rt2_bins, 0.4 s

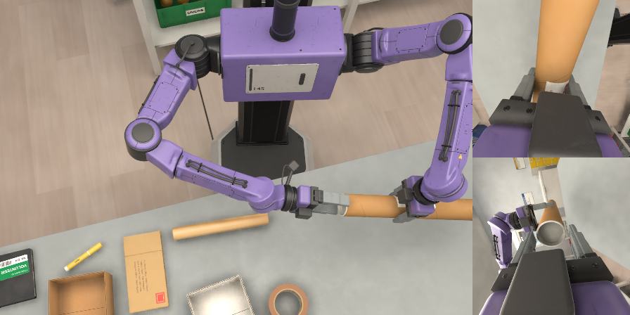R 496 133 218, 9 98 -20, -1 -20 -98, 68. L 497 300 181, 0 -21 -98, -100 0 0, 59. Base. Camera 835 -142 1377, -38 1 -92, 3 100 0

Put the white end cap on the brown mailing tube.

0 128 122 129 128 128 128 70 128 128 128 128 128 128 122 128 128 128
